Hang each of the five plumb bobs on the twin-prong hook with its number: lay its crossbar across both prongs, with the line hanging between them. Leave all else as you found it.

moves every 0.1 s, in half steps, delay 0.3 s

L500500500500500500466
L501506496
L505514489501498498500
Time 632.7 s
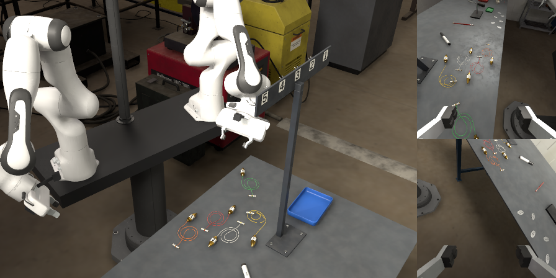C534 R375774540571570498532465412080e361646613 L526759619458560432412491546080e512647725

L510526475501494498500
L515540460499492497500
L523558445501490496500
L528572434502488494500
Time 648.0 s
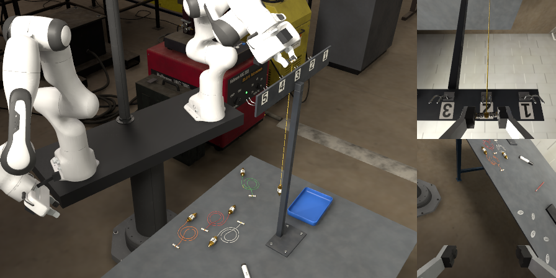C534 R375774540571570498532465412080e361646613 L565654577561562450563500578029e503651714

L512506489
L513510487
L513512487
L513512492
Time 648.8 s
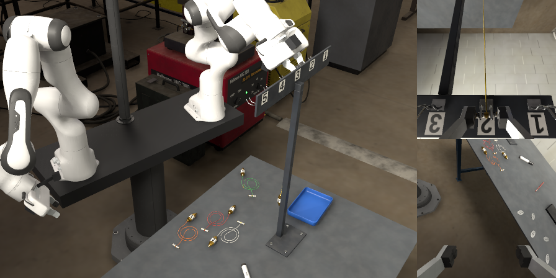C534 R375774540571570498532465412080e361646613 L571658572561562450563500578029e504655707

hold
hold
hold
L500500500500498500517
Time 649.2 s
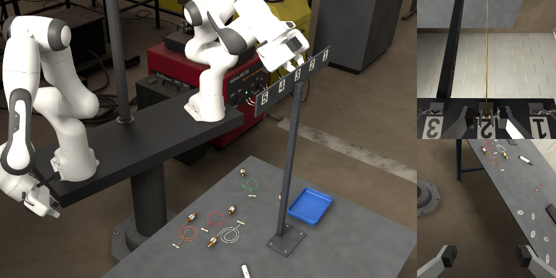C534 R375774540571570498532465412080e361646613 L572659572561562450563500578029e504655706

hold
hold
hold
hold
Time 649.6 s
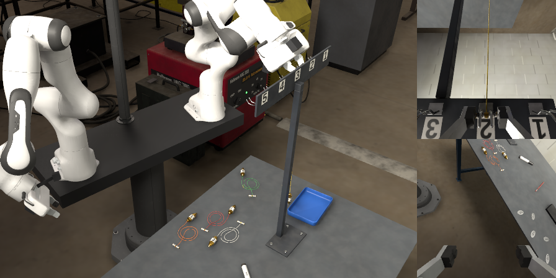C534 R375774540571570498532465412080e361646613 L572659572561562451562500578029e504655706

hold
hold
hold
hold
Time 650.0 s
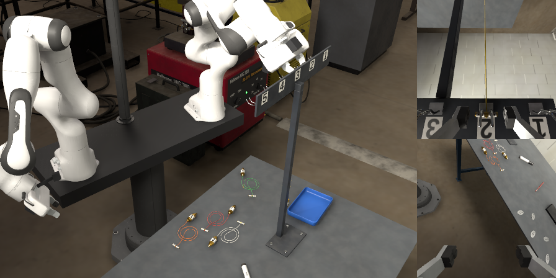C534 R375774540571570498532465412080e361646613 L572658572561562451562500578046e503655706

hold
hold
hold
hold
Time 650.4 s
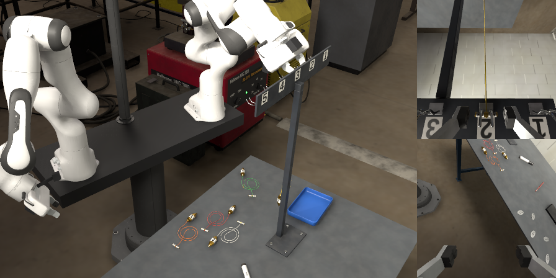C534 R375774540571570498532465412080e361646613 L572659572561562451562500578046e503655706

hold
hold
hold
hold
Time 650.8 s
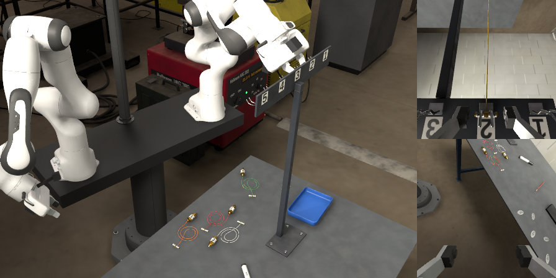C534 R375774540571570498532465412080e361646613 L572659572561562451562500578046e503655706

hold
hold
hold
hold
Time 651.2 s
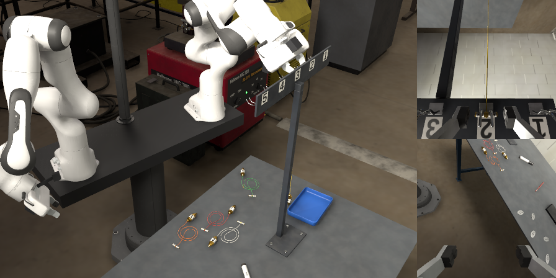C534 R375774540571570498532465412080e361646613 L572659572561562451562500578046e503655706

hold
hold
hold
hold
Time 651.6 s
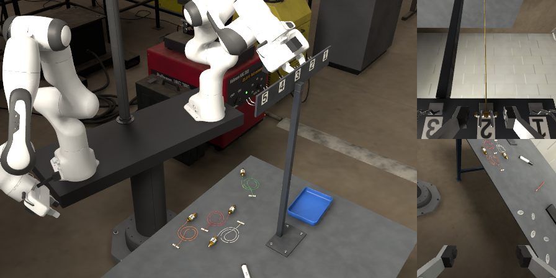C534 R375774540571570498532465412080e361646613 L572659572561562451562500578046e503655706

hold
hold
hold
hold
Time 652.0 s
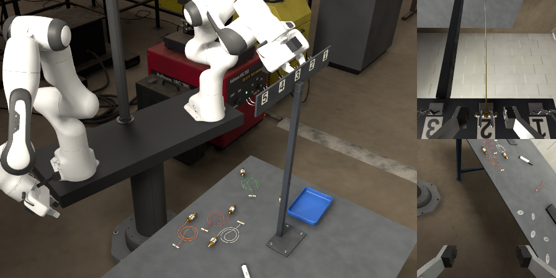C534 R375774540571570498532465412080e361646613 L572659572561562451562500578046e503655706

hold
hold
hold
hold
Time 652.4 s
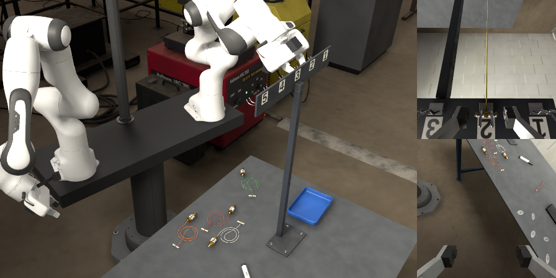C534 R375774540571570498532465412080e361646613 L572659572561562451562500578046e503655706

hold
hold
hold
hold
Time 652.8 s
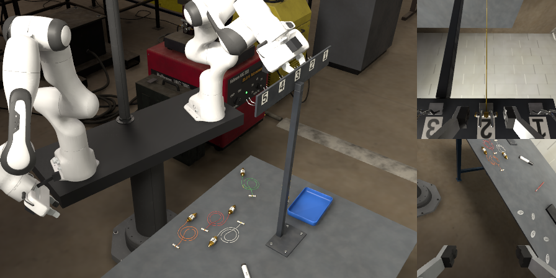C534 R375774540571570498532465412080e361646613 L572659572561562451562500578046e503655706

hold
hold
hold
hold
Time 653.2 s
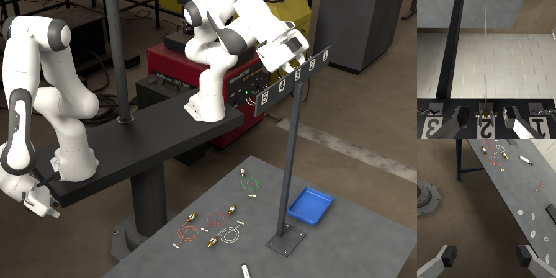C534 R375774540571570498532465412080e361646613 L572659572561562451562500578046e503655706

hold
hold
hold
hold
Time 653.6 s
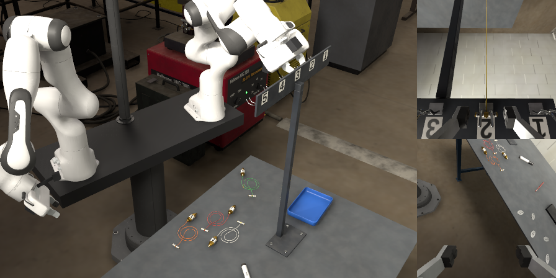C534 R375774540571570498532465412080e361646613 L572659572561562451562500578046e503655706

hold
hold
hold
hold
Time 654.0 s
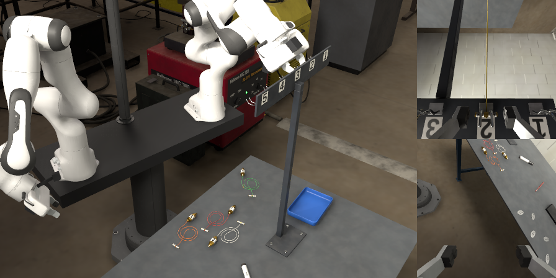C534 R375774540571570498532465412080e361646613 L572659572561562451562500578046e503655706

hold
hold
hold
hold
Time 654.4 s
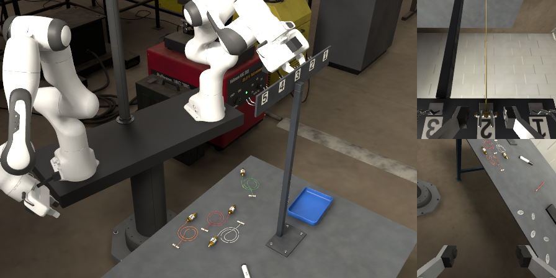C534 R375774540571570498532465412080e361646613 L572659572561562451562500578046e503655706

hold
hold
hold
hold
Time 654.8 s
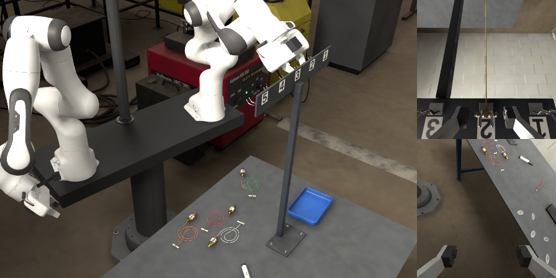C534 R375774540571570498532465412080e361646613 L572659572561562451562500578046e503655706

hold
hold
hold
hold
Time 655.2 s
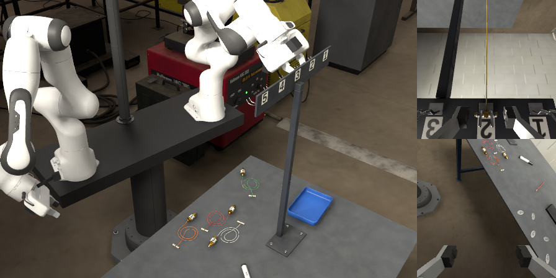C534 R375774540571570498532465412080e361646613 L572659572561562451562500578046e503655706

hold
hold
hold
hold
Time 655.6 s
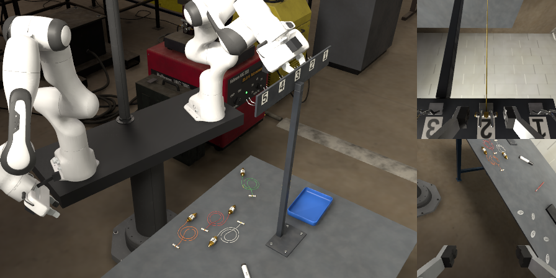C534 R375774540571570498532465412080e361646613 L572659572561562451562500578046e503655706

hold
hold
hold
hold
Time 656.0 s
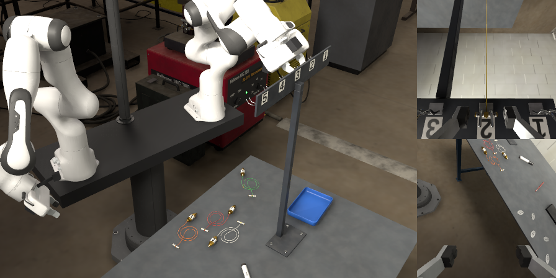C534 R375774540571570498532465412080e361646613 L572659572561562451562500578046e503655706

hold
hold
hold
hold
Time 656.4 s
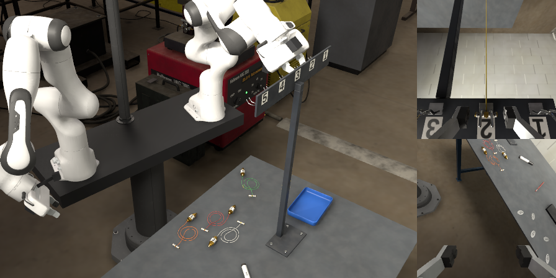C534 R375774540571570498532465412080e361646613 L572659572561562451562500578046e503655706

hold
hold
hold
L494500506
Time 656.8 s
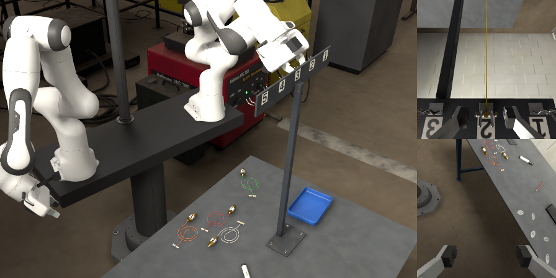C534 R375774540571570498532465412080e361646613 L572659572561562451562500578046e503655706

L485502512
L475504519499500502500
L467516524499498504500
L460538524495496511500e493480539
L457560517491492520500
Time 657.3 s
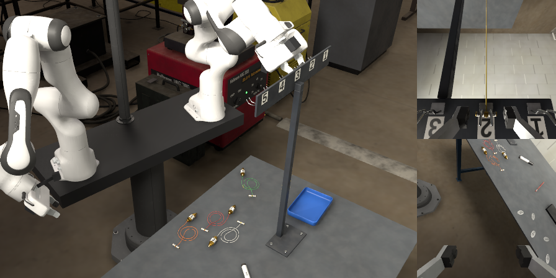C534 R375774540571570498532465412080e361646613 L570659573561562451562500578046e503654708

L461586507489486534500
L470606499488482543500
L472618491487478547500
L472622488488476550500
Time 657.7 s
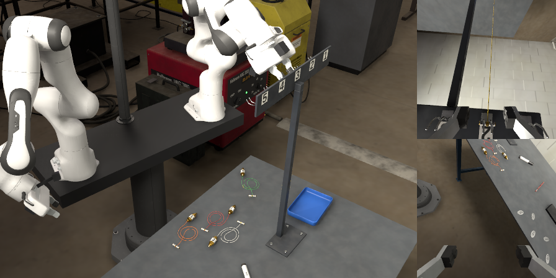C534 R375774540571570498532465412080e361646613 L562667578558565450559509580046e502650716

L472624488490474551500
L475624488491474552500
L475624488491474552500
L475622488492472550500
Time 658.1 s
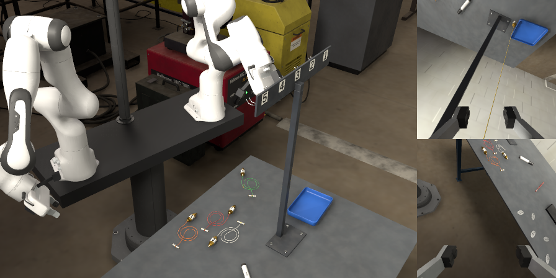C534 R375774540571570498532465412080e361646613 L555692576541577451537535586046e501651714

L475622488495472550500
L475624488495472550500e503532453
L478624490495472550500e506536451
L476622489495472550500
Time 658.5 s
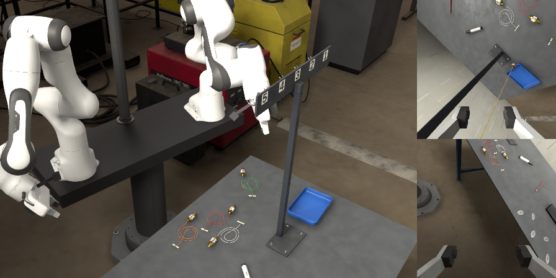C534 R375774540571570498532465412080e361646613 L549720573519585451500550587046e501655706

L477622487497470551500
L477624487498470549500
L477624487498470549500
L477622487498470549500
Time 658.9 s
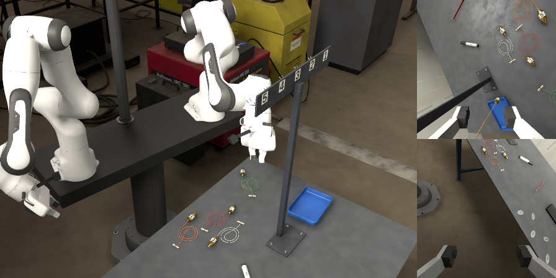C534 R375774540571570498532465412080e361646613 L543748571496586450461545580046e502663695

L477620487500472546500e527566453
L477616487502474543500e523570455
L481600489502480533500
L487578494502486523500
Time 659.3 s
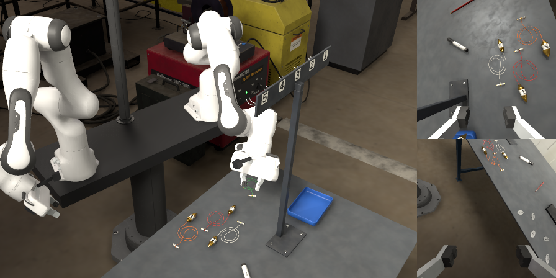C534 R375774540571570498532465412080e361646613 L538776568477580445429524566046e509676684

L492550494500492514500
L493530496
L498512499
hold
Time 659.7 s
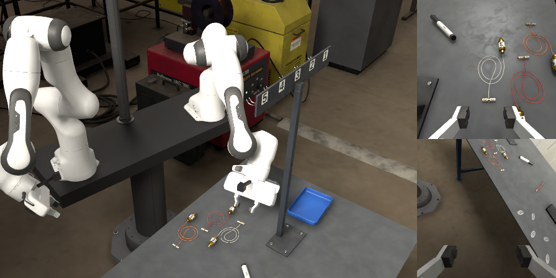C534 R375774540571570498532465412080e361646613 L534798566466574442415502552046e513690676

L501498498500500500500
hold
hold
L497506498
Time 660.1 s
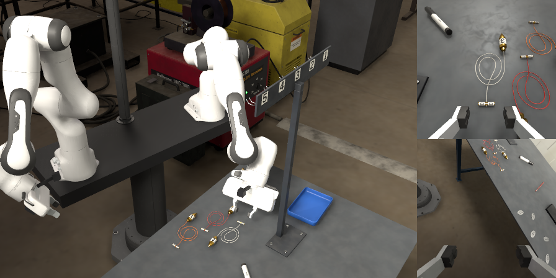C534 R375774540571570498532465412080e361646613 L533802565465573441414500551046e514693675

L496512495
L496524492
L494530491
L494532494
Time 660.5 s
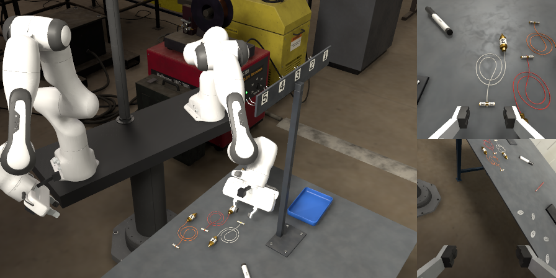C534 R375774540571570498532465412080e361646613 L533803565465573441414500551046e514693674

L498524496
L499514497
L501508498
L500502500
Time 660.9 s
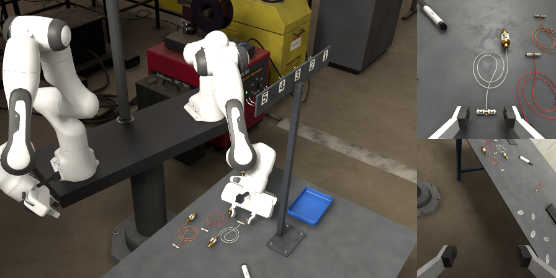C534 R375774540571570498532465412080e361646613 L532809563465573442414500552046e514698672

L500502500
hold
L500500500500502500460
L500500500500502500460
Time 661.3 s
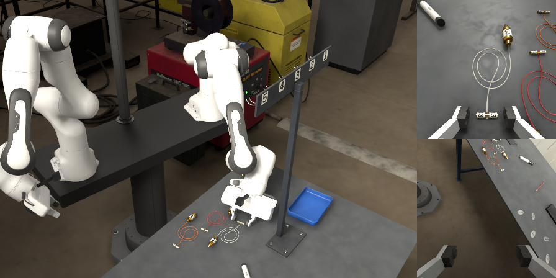C534 R375774540571570498532465412080e361646613 L532811563465573442414500551046e515700672

L500500500500500500460
L500500500
L500500500500500500469
hold
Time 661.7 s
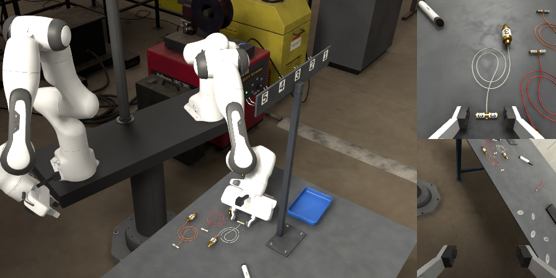C534 R375774540571570498532465412080e361646613 L532811563465573442415500552046e515700672

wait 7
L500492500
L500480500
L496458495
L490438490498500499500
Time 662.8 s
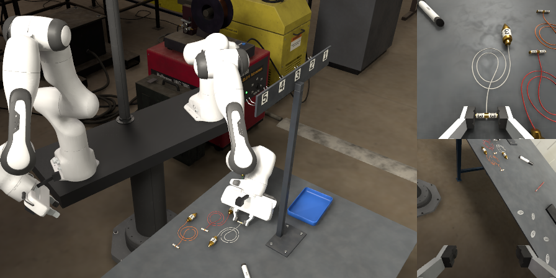C534 R375774540571570498532465412080e361646613 L532811563465573442415500552029e515701672

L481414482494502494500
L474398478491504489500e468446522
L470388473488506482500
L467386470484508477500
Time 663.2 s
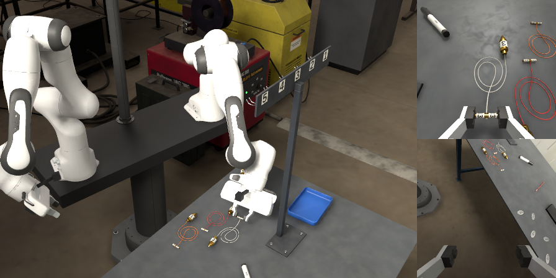C534 R375774540571570498532465412080e361646613 L531802562465573441414501552029e514695674

L468382469481510475500
L465382469482510473500
L465384469481508470500
L465384469482508469500
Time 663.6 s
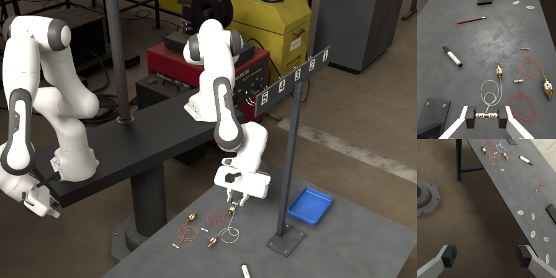C534 R375774540571570498532465412080e361646613 L525778556471571435418517555029e507683679

L467384470484508470500
L467384470485508468500
L467386470485508465500e458488515
L466384468486508467500
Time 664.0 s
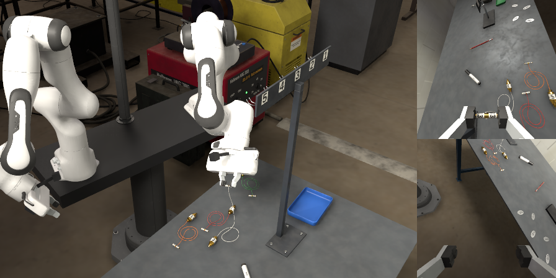C534 R375774540571570498532465412080e361646613 L517752549482566427429542557029e501675684

L466382468489506466500
L470386470489506466500
L469390471490508464500
L474396475493506464500
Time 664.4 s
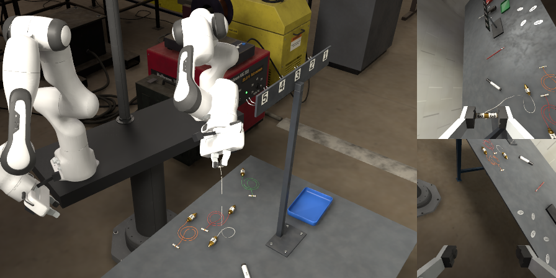C534 R375774540571570498532465412080e361646613 L510725542492562422447564556029e492671688

L479408481495506465500
L486422488497506464500
L496434495500506464500
L497442498502506465500
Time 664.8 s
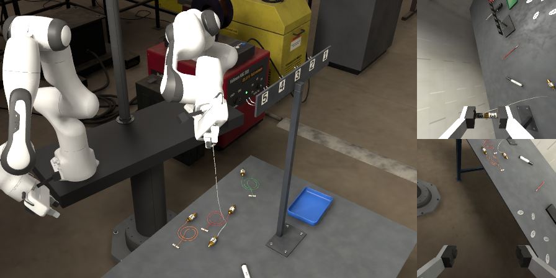C534 R375774540571570498532465412080e361646613 L503700536505558419469578554029e485672689

L500444500504506466500
L502446501505506465500
L505444503506504466500
L511442505511504466500
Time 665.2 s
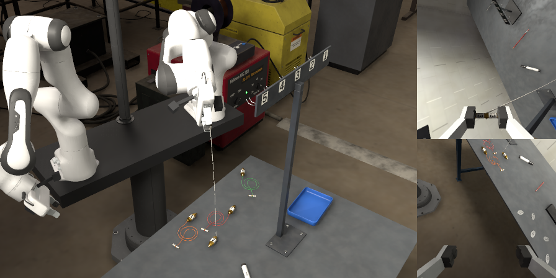C534 R375774540571570498532465412080e361646613 L501684535517555418495583555029e483674689

L522440507512504467500
L533440508512504467500
L539442507514504468500
L542444509516504470500
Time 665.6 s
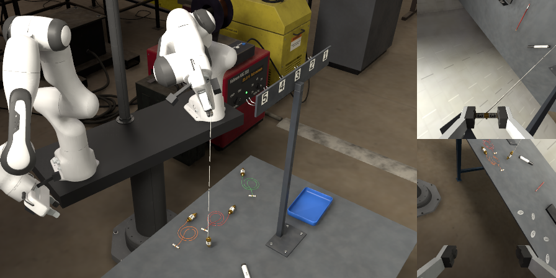C534 R375774540571570498532465412080e361646613 L502672535528554421520577560029e483675688

L550454519517504471500
L556468528519504472500
L562482537519504472500
L565494544522502471500e485466533
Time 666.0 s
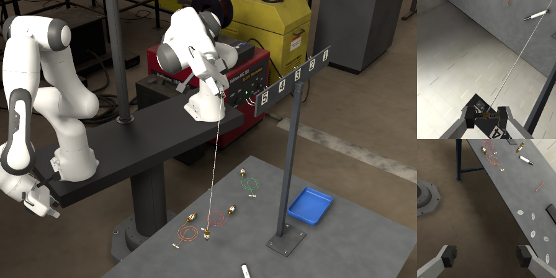C534 R375774540571570498532465412080e361646613 L510660537538555426538564567029e489677685

L563498550523502472500e486468532
L564502548524502475500e493470532
L568500549525502478500
L566498549525502478500
